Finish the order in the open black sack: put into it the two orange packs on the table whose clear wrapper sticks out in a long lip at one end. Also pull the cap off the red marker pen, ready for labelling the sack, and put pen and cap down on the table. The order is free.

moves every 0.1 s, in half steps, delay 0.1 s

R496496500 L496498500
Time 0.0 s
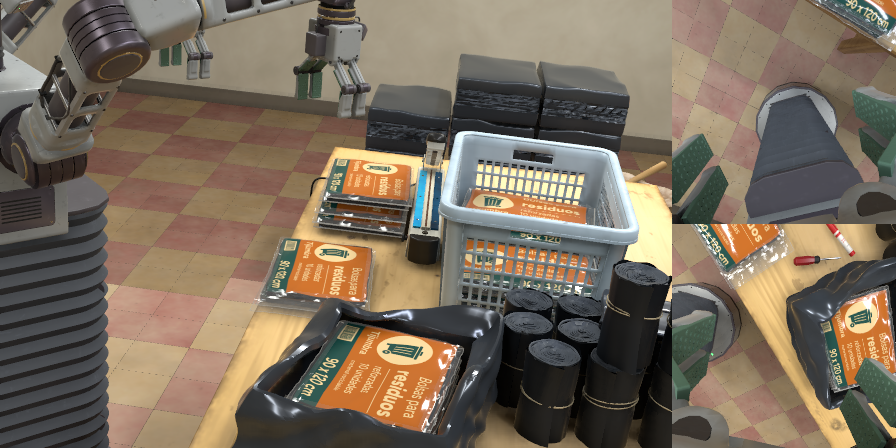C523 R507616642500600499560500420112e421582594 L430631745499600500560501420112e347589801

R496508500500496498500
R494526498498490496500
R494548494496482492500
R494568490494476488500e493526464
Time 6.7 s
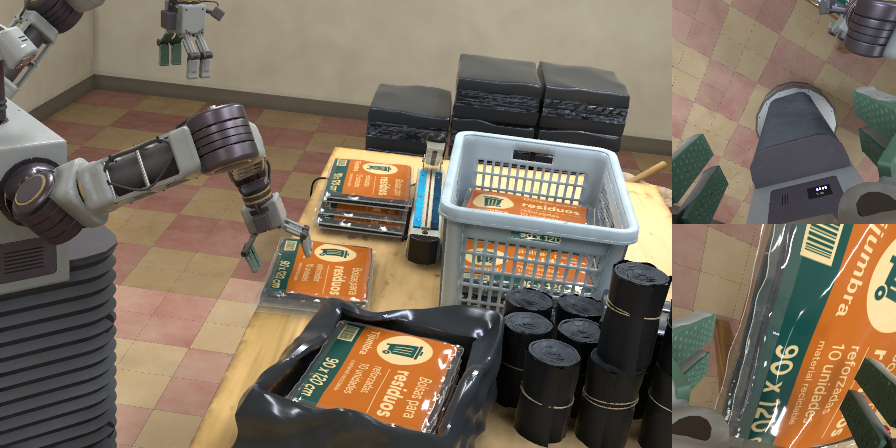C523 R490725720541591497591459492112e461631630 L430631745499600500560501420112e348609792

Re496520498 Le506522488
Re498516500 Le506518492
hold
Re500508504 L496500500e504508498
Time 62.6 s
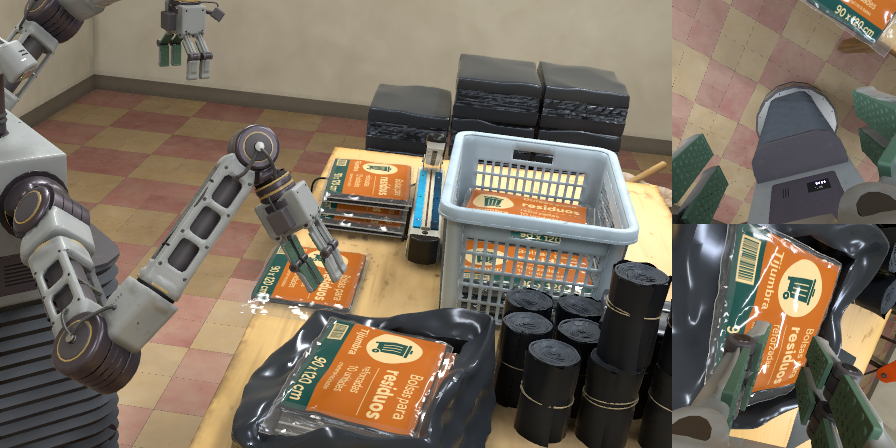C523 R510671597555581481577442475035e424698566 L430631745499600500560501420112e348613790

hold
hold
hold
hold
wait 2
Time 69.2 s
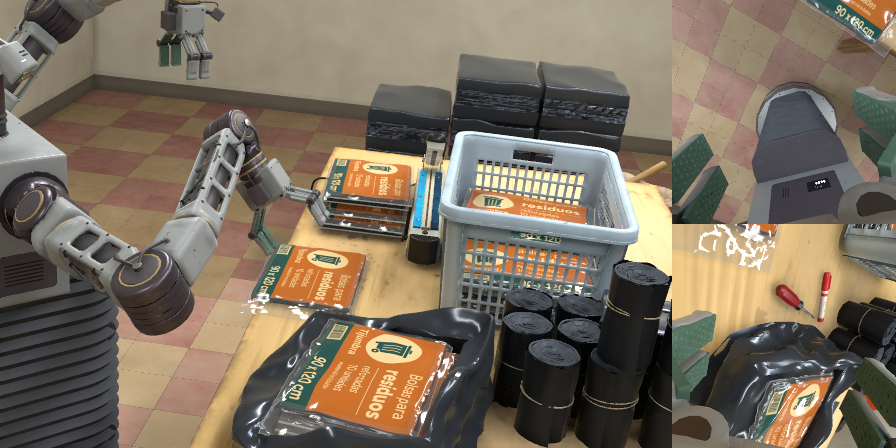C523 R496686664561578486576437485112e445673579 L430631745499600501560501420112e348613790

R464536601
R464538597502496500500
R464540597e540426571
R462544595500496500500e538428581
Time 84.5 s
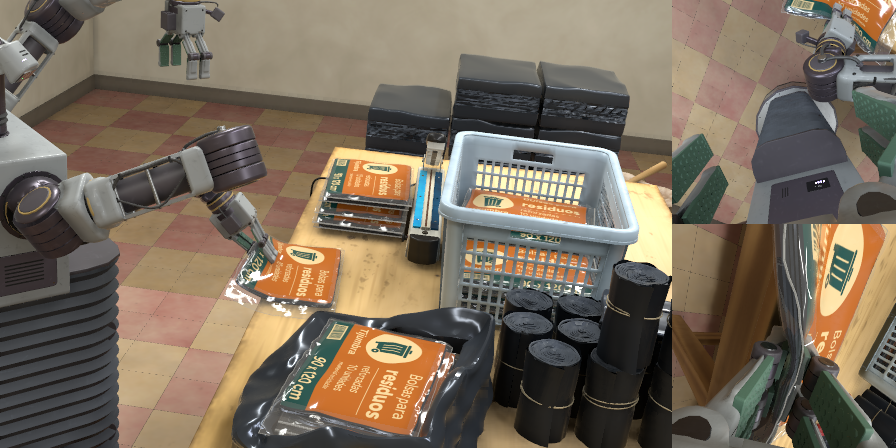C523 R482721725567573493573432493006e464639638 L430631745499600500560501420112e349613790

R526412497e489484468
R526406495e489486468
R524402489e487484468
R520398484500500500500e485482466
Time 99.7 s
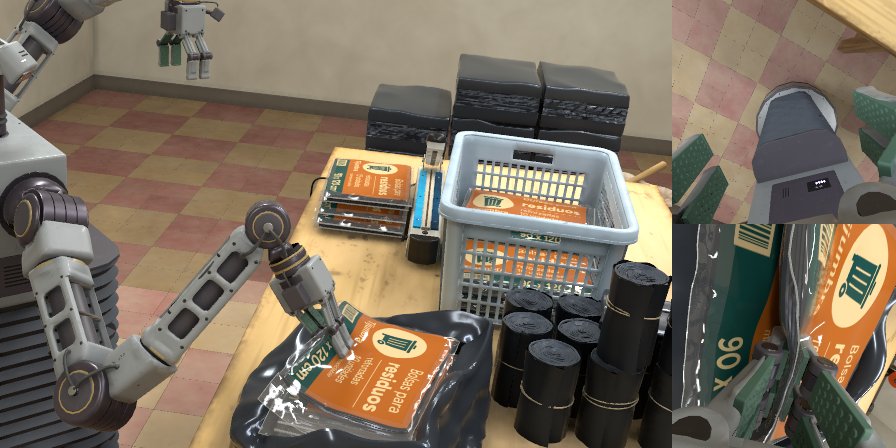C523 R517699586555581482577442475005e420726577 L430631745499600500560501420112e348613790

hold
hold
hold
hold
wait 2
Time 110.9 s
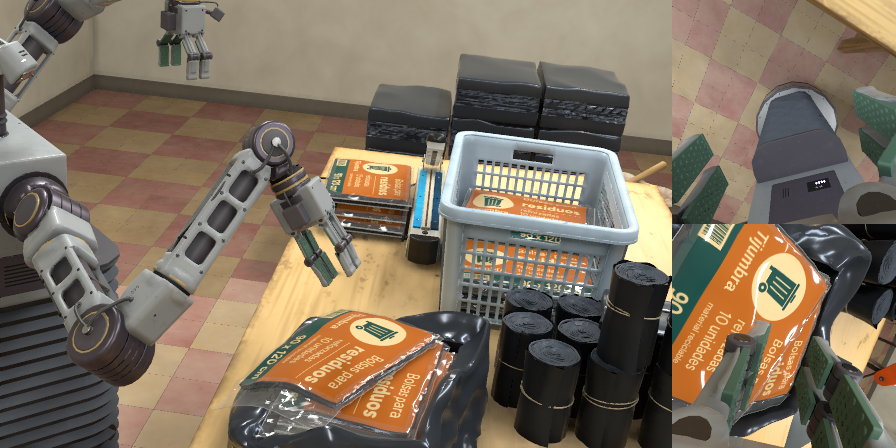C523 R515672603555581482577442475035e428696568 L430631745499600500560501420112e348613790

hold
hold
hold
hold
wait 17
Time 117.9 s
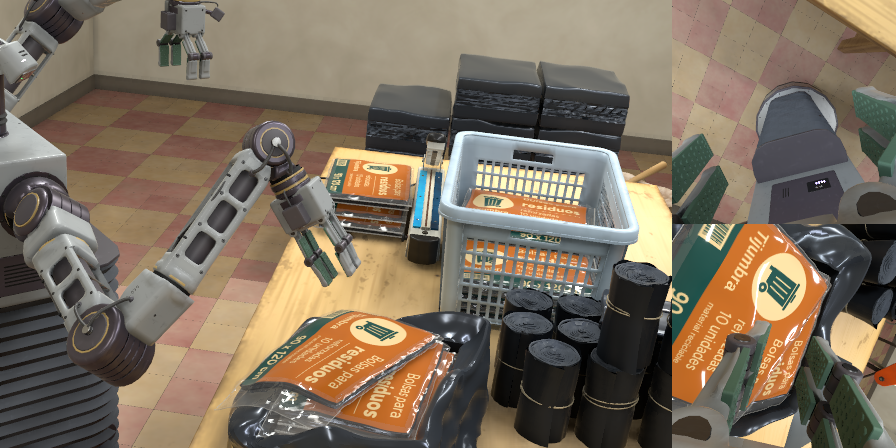C523 R515672603555581482577442475035e428696568 L430631745499600500560501420112e348613790

hold
hold
hold
hold
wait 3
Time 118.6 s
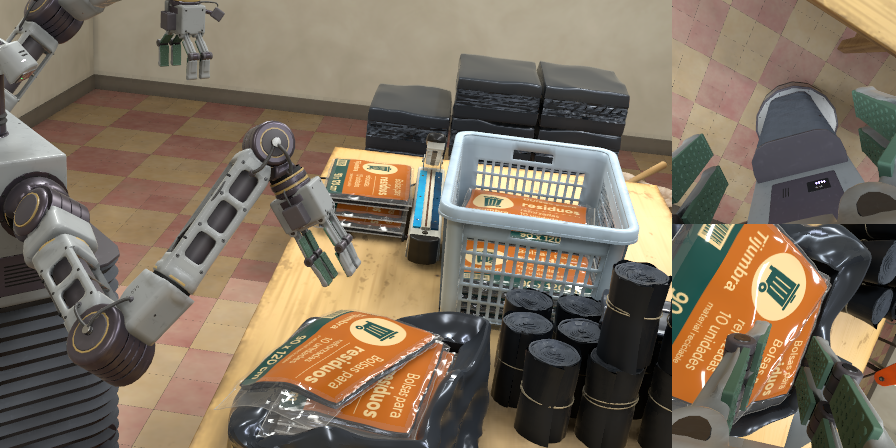C523 R515672603555581482577442475035e428696568 L430631745499600500560501420112e348613790

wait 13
R498506498502504504540
R500516494504508508540
R504528492508514514540
R506536490510518518540
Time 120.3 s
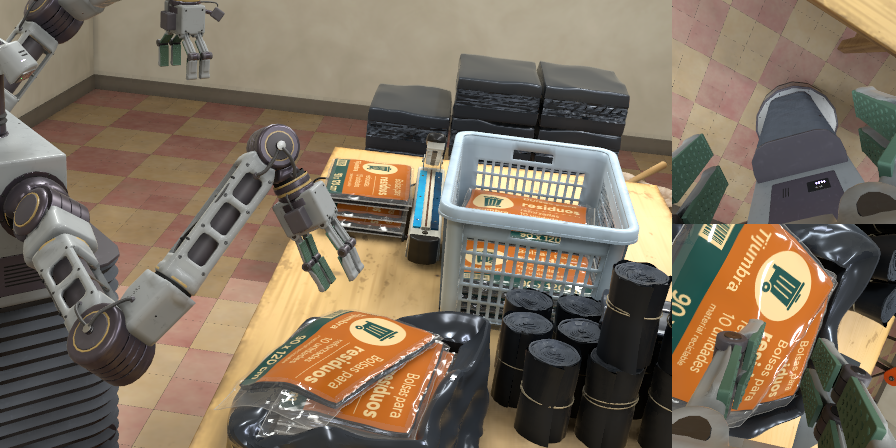C523 R516676601550585481579447469063e429695568 L430631745499600500560501420112e348613790

R506542488510520520500e502486498
R504542488510520520500e500480496
R504542488512518520500e500480496
R506542488512518520500e502484498
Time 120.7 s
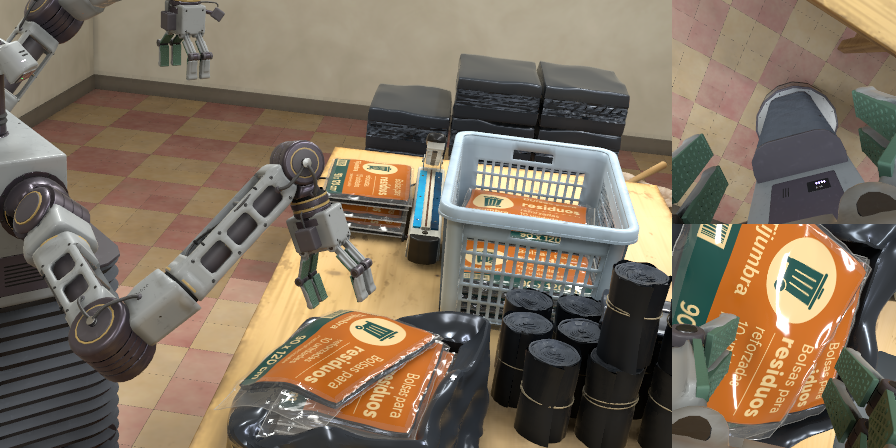C523 R518685599534592483580462454085e429692568 L430631745499600500560501420112e348613790

R506544488512520520500e504486500
R506542490510520520500e506488502
R506540490510518518500e510486504
R504536490510516518500
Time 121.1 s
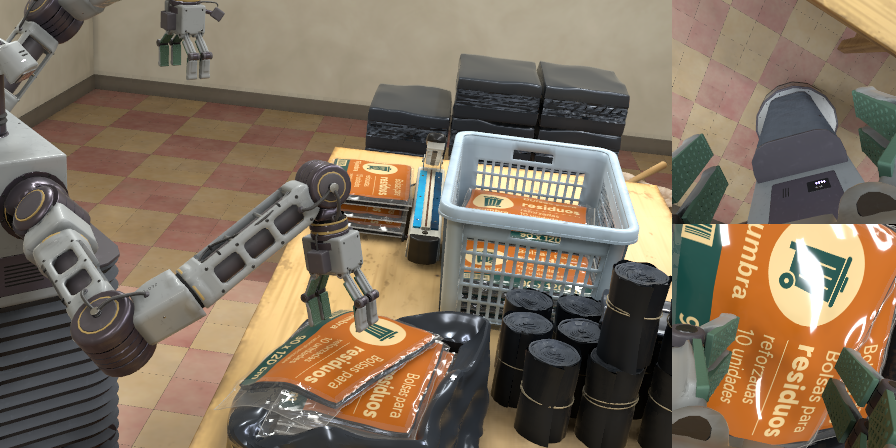C523 R519695596518597487577478440085e430690568 L430631745499600500560501420112e348613790

R502528492508514514500
R502518494504510510500
R500508498502506504500
hold
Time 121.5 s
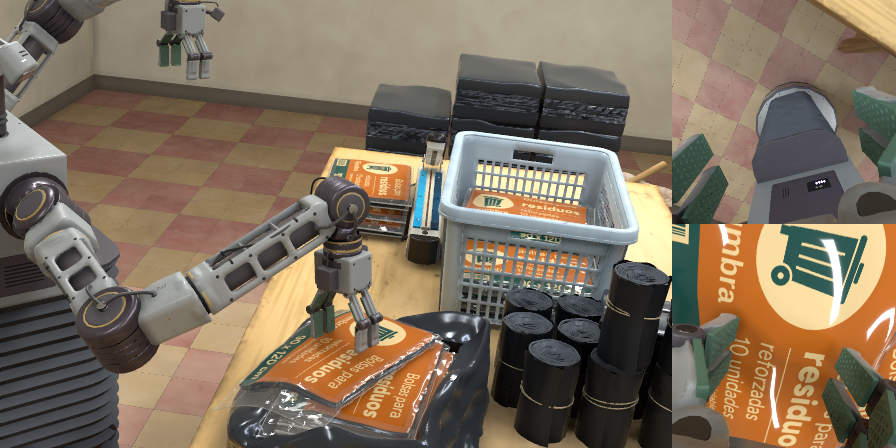C523 R520700595509599490573486433085e431689569 L430631745499600500560501420112e348613790

hold
hold
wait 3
R496500500
R496506500
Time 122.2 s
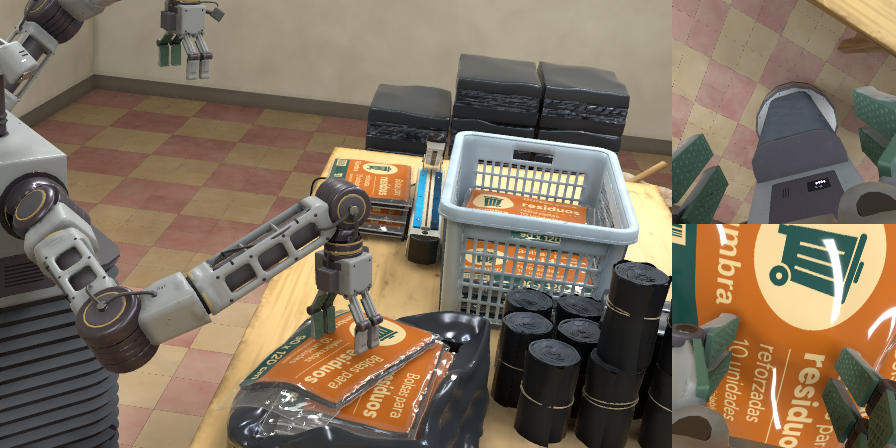C523 R520700595510599490573486433085e431689568 L430631745499600500560501420112e348613790

R498508500
R498508500
R496508500
R496510500
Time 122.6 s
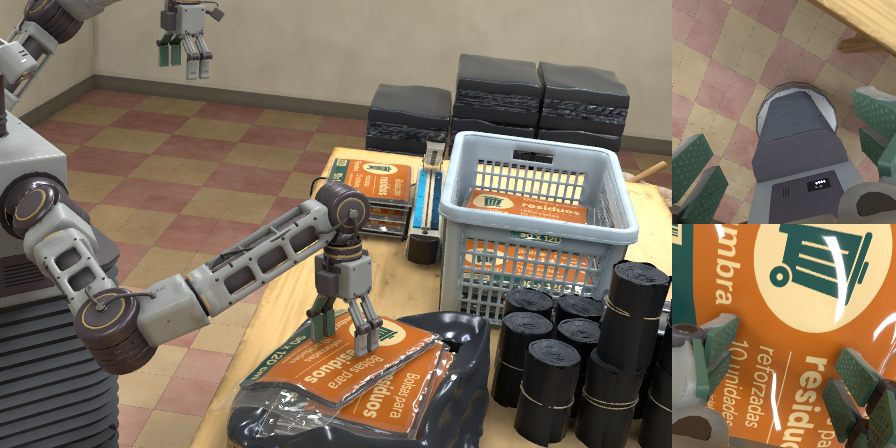C523 R520702595510599490573486433085e430690568 L430631745499600500560501420112e348613790

R498512500
R498512500
R498494500
hold
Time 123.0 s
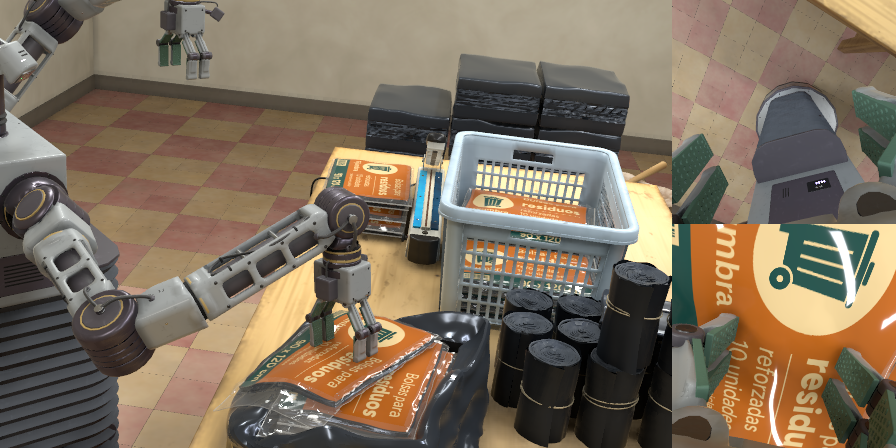C523 R520704595510599491573486433085e430690568 L430631745499600500560501420112e348613790

hold
hold
hold
hold
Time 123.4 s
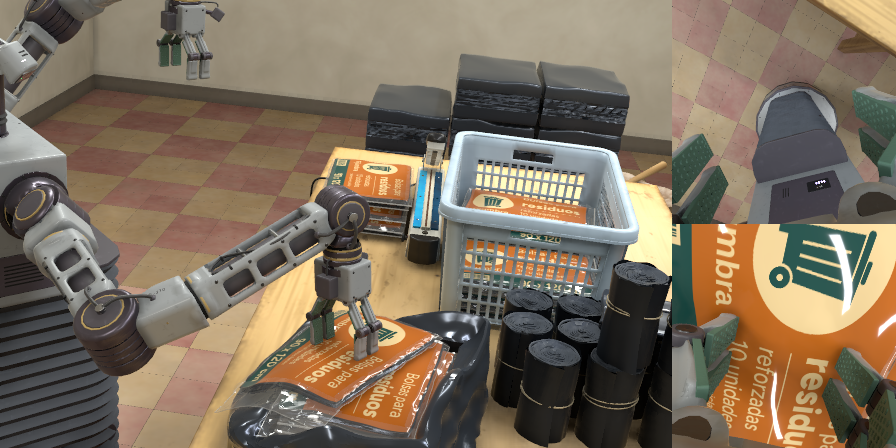C523 R520703595510599491573486433085e430690568 L430631745499600500560501420112e348613790

R500498496500498500500
R504498492500494500500
R512498486500488500500
R518500482500484500500
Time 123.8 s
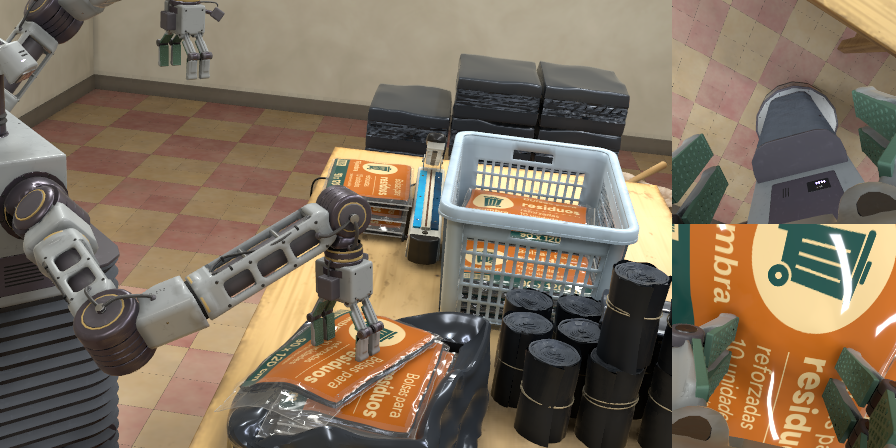C523 R521703594510599491576487437085e430690568 L430631745499600500560501420112e348613790

R521502475500480500500
R527502469500478500500
R531500465500476500500
R531500463500474500500
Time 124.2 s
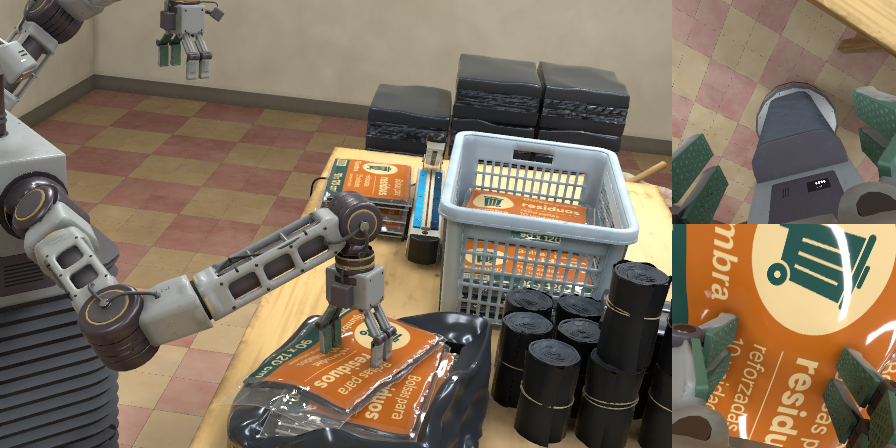C523 R527704588509599494585489449086e432688569 L430631745499600500560501420112e349613790

R529500465500474500500
R527500469500476500500
R521502475498480500500
R518502480498484498500
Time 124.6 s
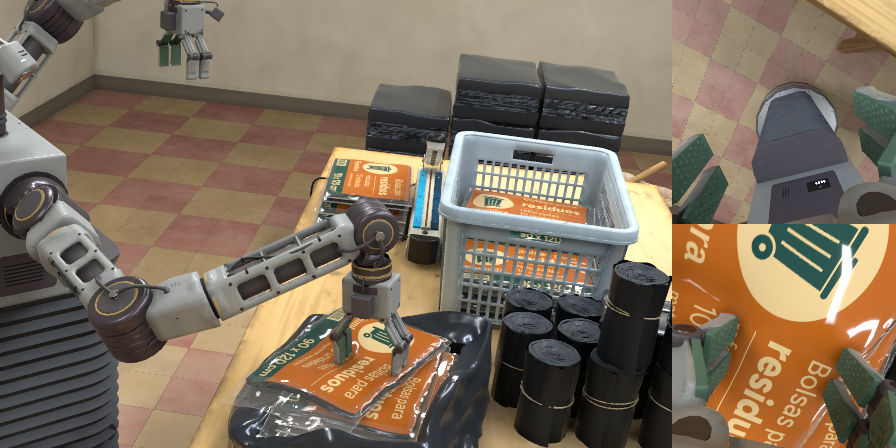C523 R532703582508600497593491464086e435685571 L430631745499600500560501420112e349613790

R512502486498490498500
R506502490500494498500
R502502494
hold
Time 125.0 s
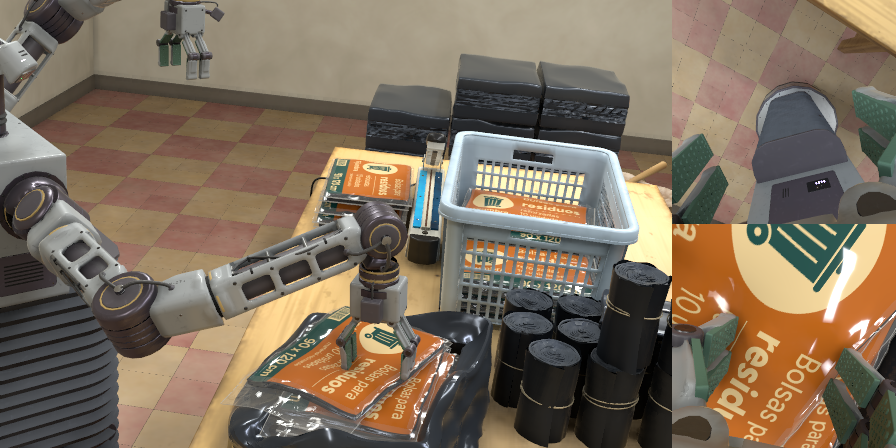C523 R534703581509600497595491469086e436684572 L430631745499600500560501420112e349613790

hold
hold
hold
hold
hold
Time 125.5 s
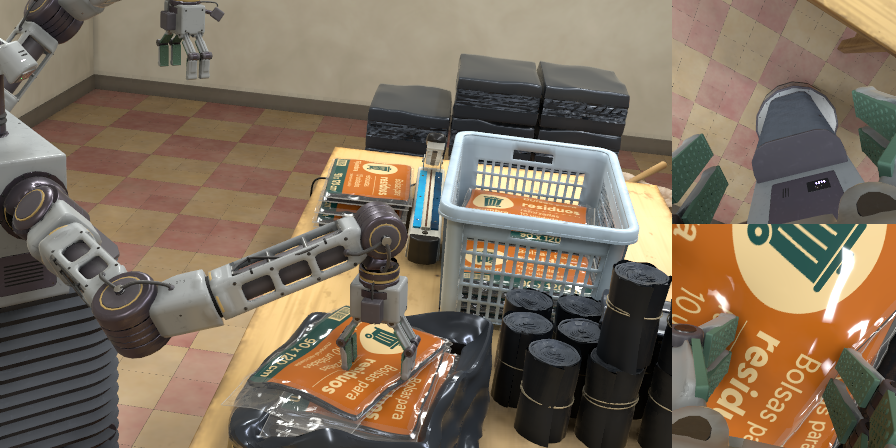C523 R534704581509600497595491469086e436684572 L430631745499600500560501420112e349613790

hold
hold
hold
hold
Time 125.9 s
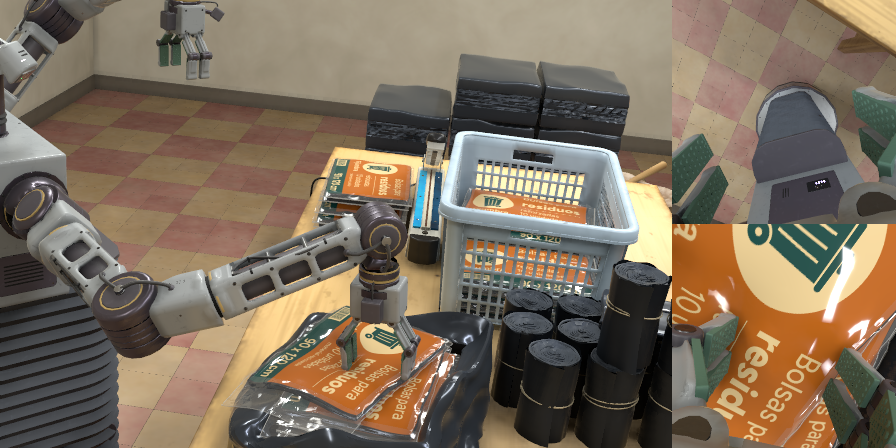C523 R534704581509600497595491469086e436684572 L430631745499600500560501420112e349613790

hold
hold
hold
hold
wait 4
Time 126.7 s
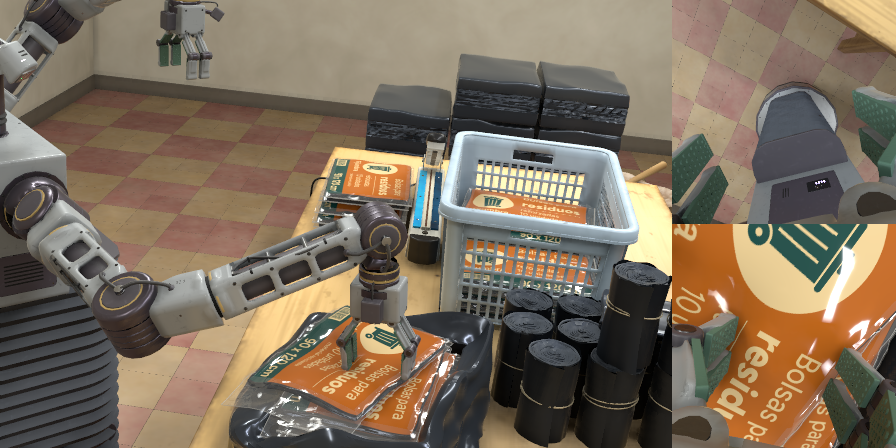C523 R534703581509600497595491469086e436684572 L430631745499600500560501420112e349613790

hold
hold
hold
hold
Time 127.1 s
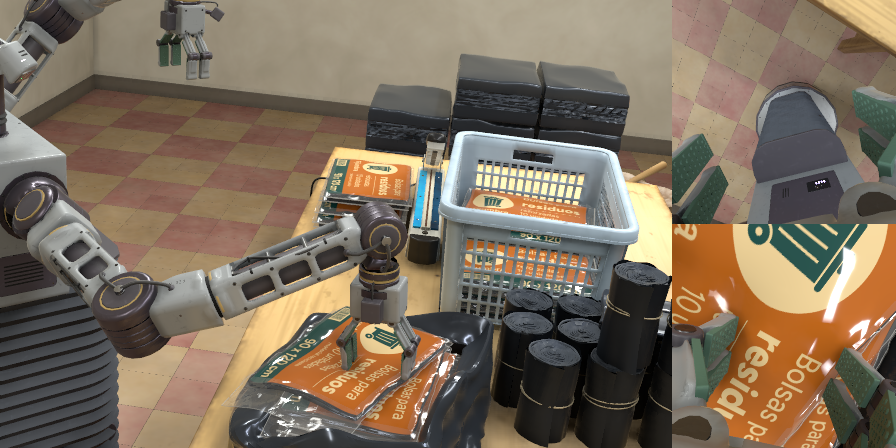C523 R534704581509600497595491469086e436684572 L430631745499600500560501420112e349613790

hold
hold
hold
hold
hold
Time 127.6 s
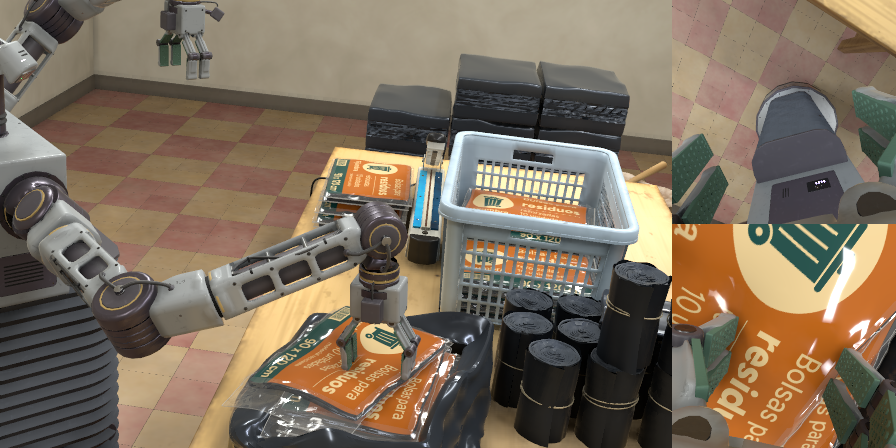C523 R534703581509600497595491469086e436684572 L430631745499600500560501420112e349613790

hold
hold
hold
hold
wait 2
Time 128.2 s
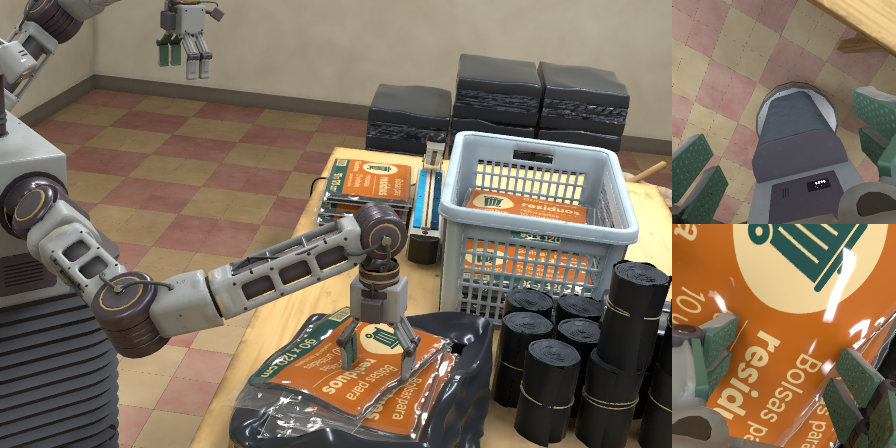C523 R534704581509600497595491469086e436684572 L430631745499600500560501420112e349613790

hold
hold
hold
hold
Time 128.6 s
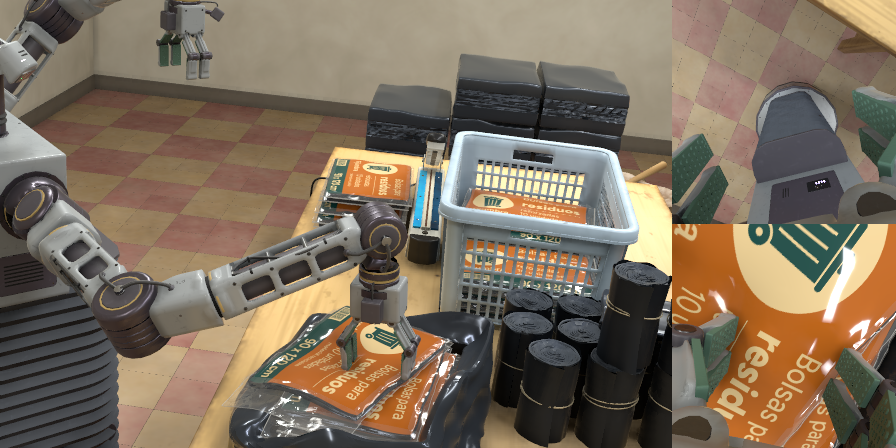C523 R534704581509600497595491469086e436684572 L430631745499600500560501420112e349613790

hold
hold
hold
hold
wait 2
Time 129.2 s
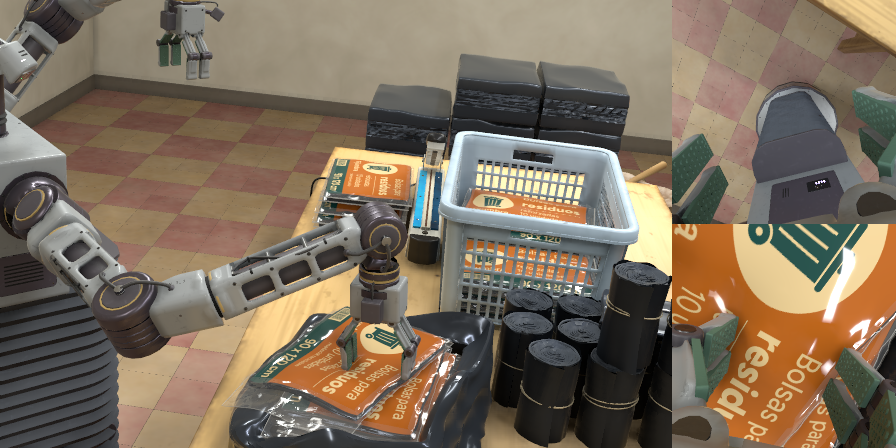C523 R534704581509600497595491469086e436684572 L430631745499600500560501420112e349613790

hold
hold
hold
hold
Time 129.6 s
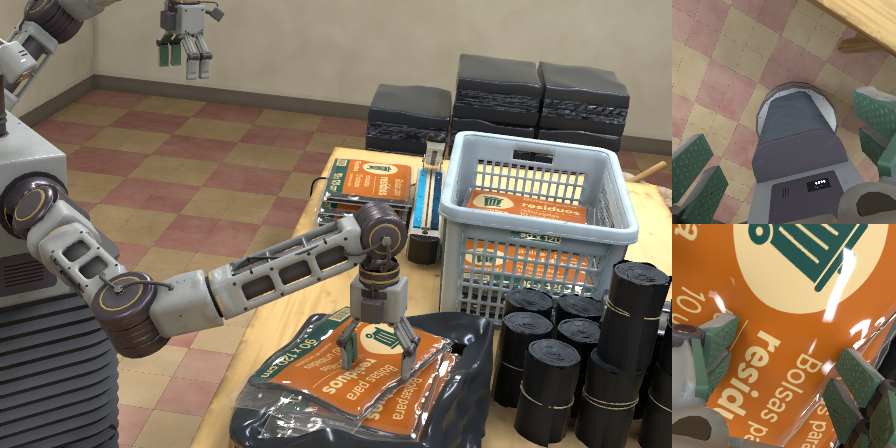C523 R534703581509600497595491469086e436684572 L430631745499600500560501420112e349613790

hold
hold
hold
hold
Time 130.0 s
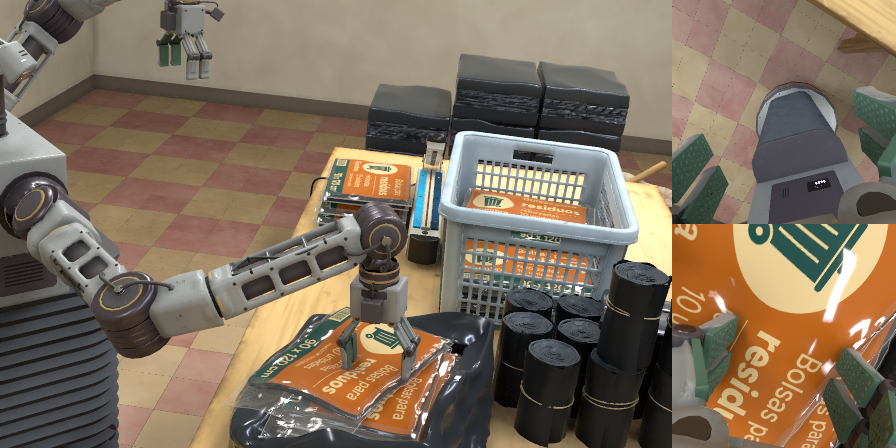C523 R534703581509600497595491469086e436684572 L430631745499600500560501420112e349613790

hold
hold
hold
hold
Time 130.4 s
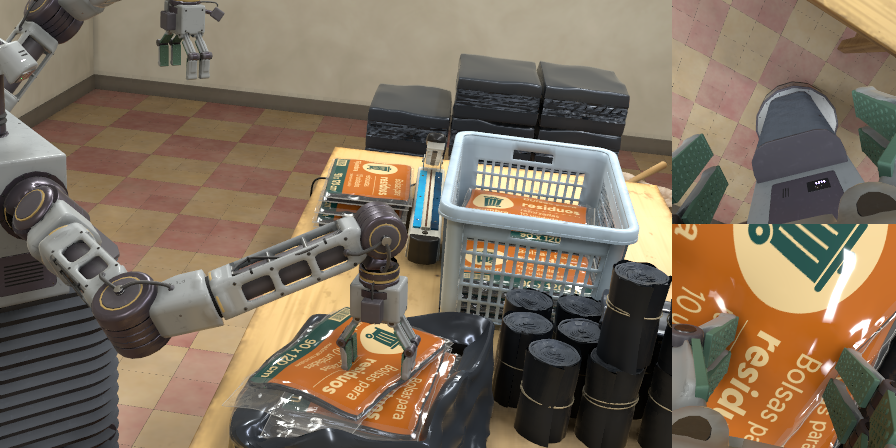C523 R534703581509600497595491469086e436684572 L430631745499600500560501420112e349613790

hold
hold
hold
hold
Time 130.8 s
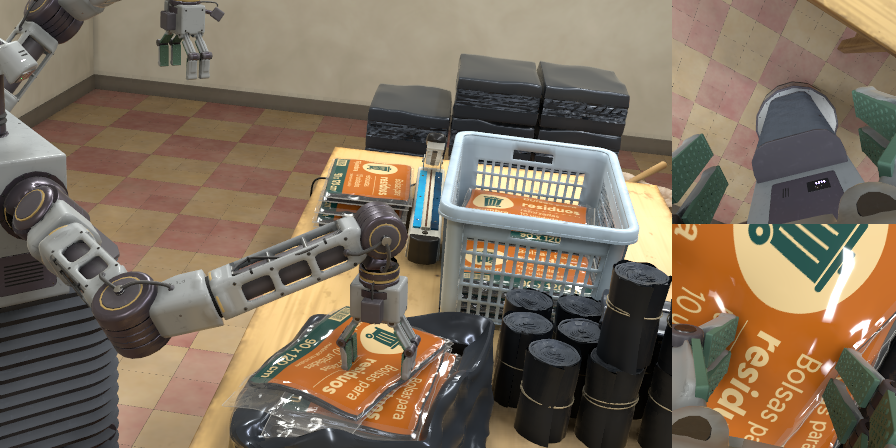C523 R534703581509600497595491469086e436684572 L430631745499600500560501420112e349613790

hold
hold
hold
hold
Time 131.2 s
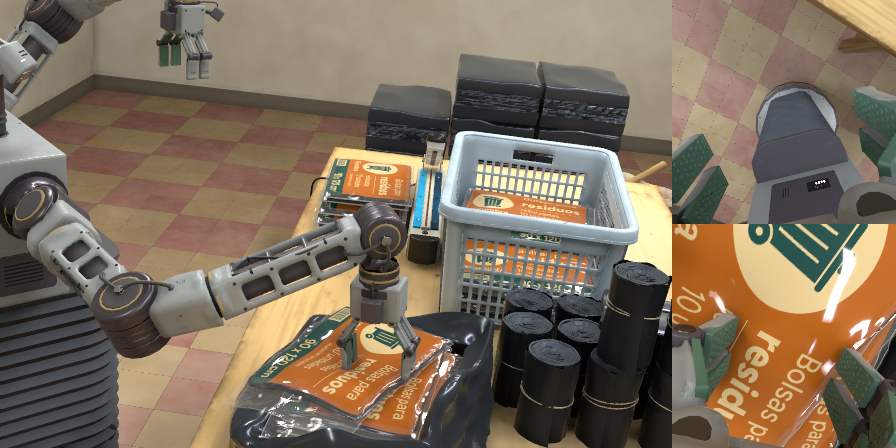C523 R534704581509600497595491469086e436684572 L430631745499600500560501420112e349613790

R498498496
R496482500
R488464506498500498500
R466452515494506492500
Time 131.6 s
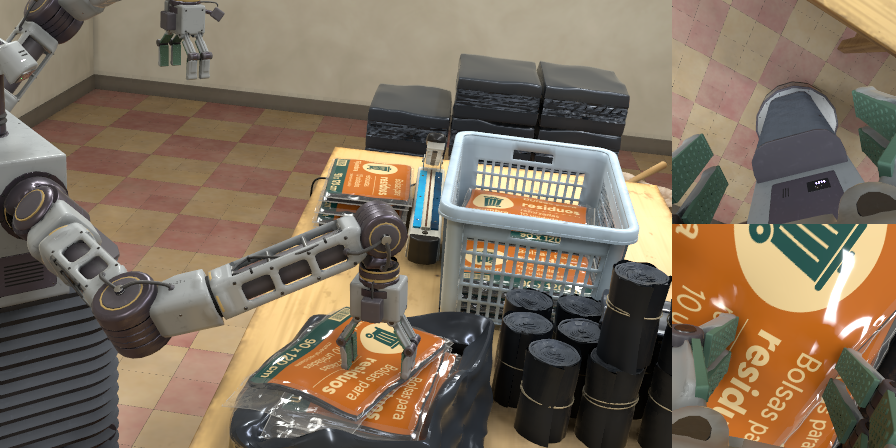C523 R534701581509600497595491469085e437683572 L430631745499600500560501420112e349613790

R445450521492512488500
R429464522492518484500e457540477
R423484522492520482500e447540473
R416496520490522482500e435536470
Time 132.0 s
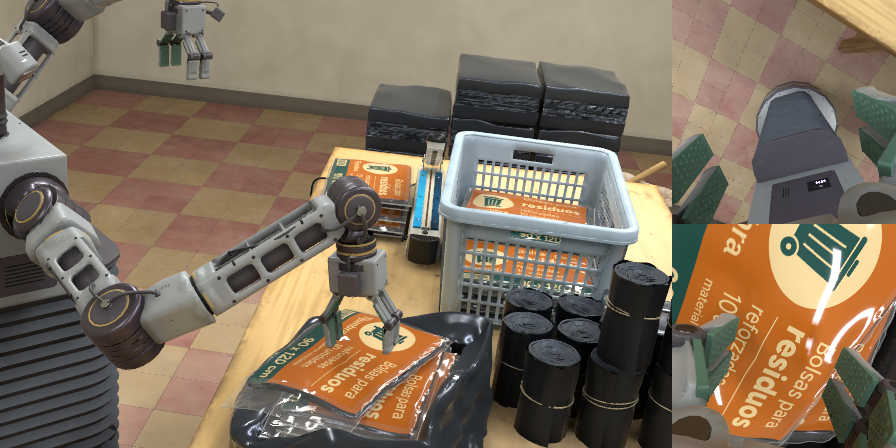C523 R523694585518598490590480461085e428691567 L430631745499600500560501420112e348613790

R414498520490522482500e433526472
R408500520490524480500e425524472
R409508522489524478500e425528478
R413520522490524480500e430530484
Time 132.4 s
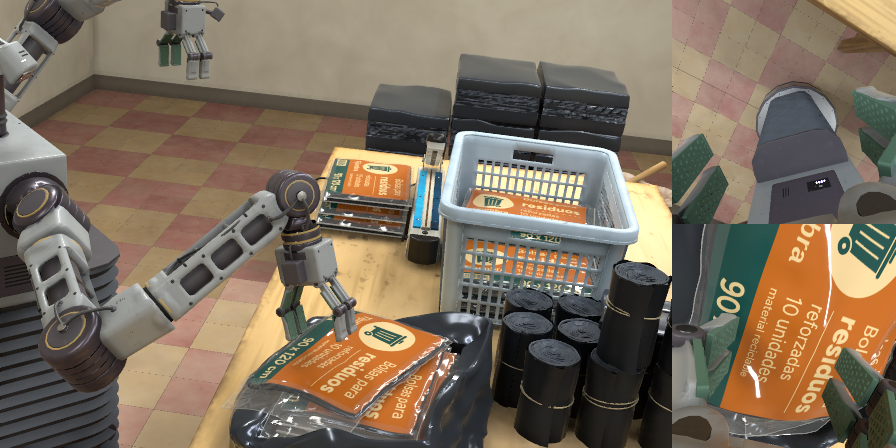C523 R505694589530593479578464449085e412698562 L430631745499600500560501420112e348613790

R438538514494516488500e440526489
R468552507498508496500
R488552502500504500500
R496540500
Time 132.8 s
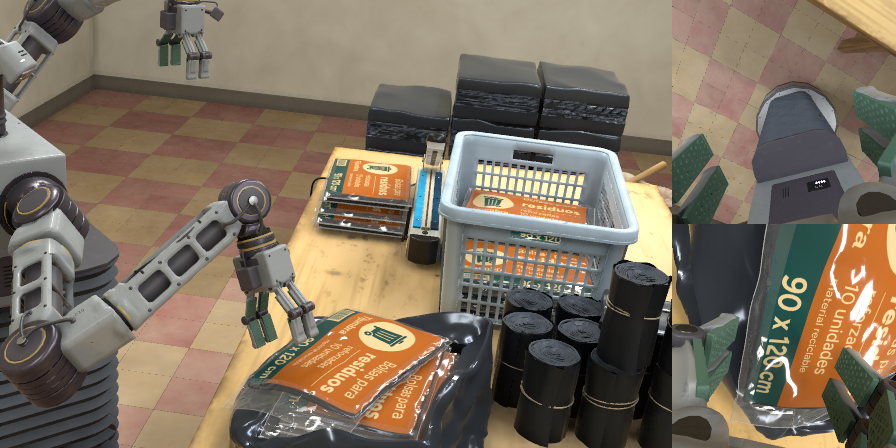C523 R495703592535589472569455444085e402703560 L430631745499600500560501420112e349613790

R498520500
hold
hold
hold
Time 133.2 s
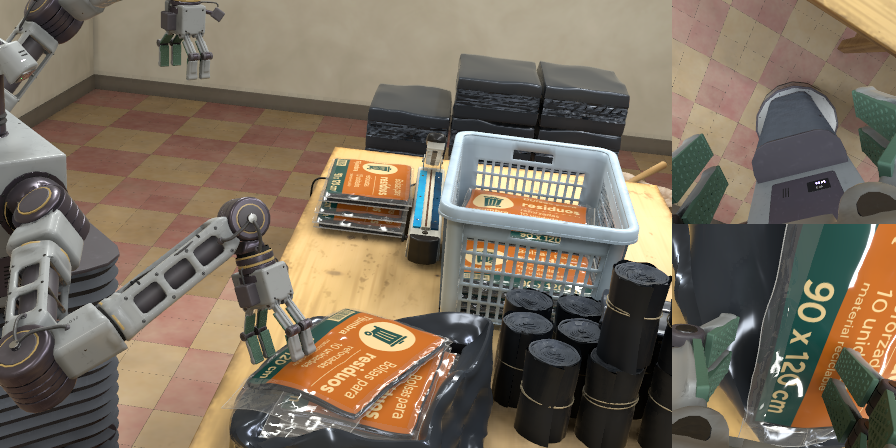C523 R495708592534589471569455444085e400704560 L430631745499600500560501420112e349613790

hold
hold
hold
hold
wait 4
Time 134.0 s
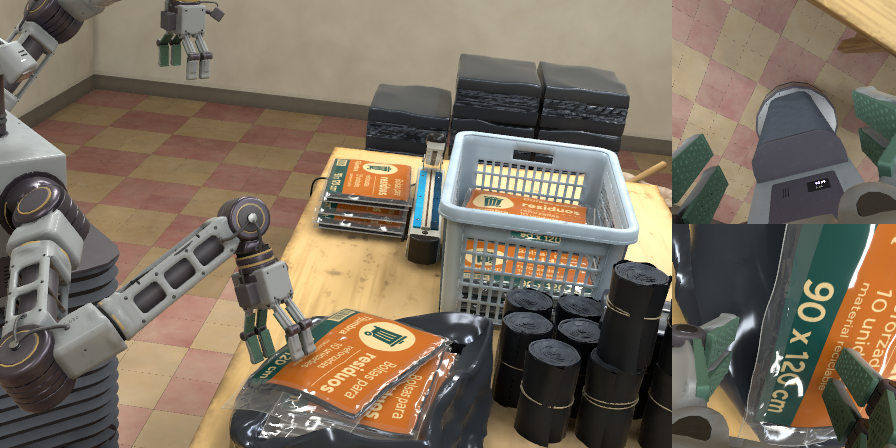C523 R495708592534590472569455443085e400704560 L430631745499600500560501420112e349613790

hold
hold
hold
hold
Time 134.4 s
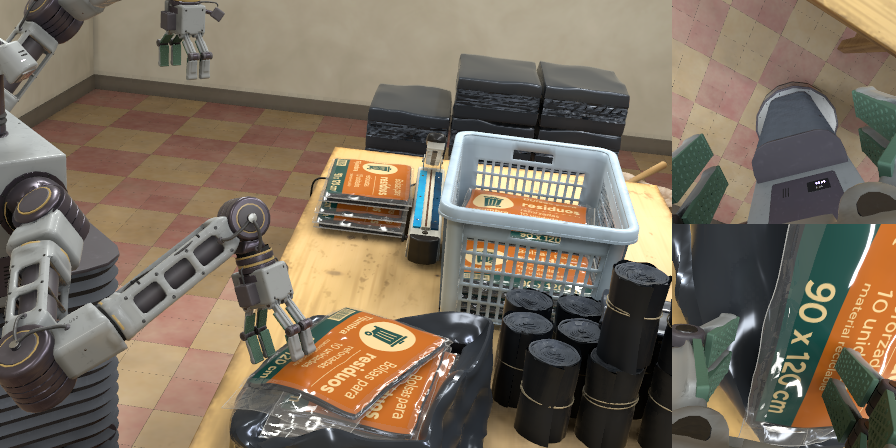C523 R495708592534589472569455443085e400704560 L430631745499600500560501420112e349613790

hold
hold
R510496490500498500500
R522494479e514504504
R529494473500496500500e516512506
